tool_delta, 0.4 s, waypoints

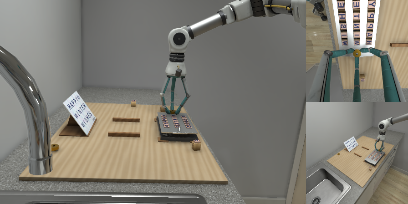R 97 301 1049, 0 100 0, -88 0 47, 24, tips 0 -18 200, 16 10 200, -17 9 200. Base. Camera 360, 1 25 97, 100 -5 0

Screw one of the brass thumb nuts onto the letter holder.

R500500501500500517482t500515495i481488492m520489492 B500500500
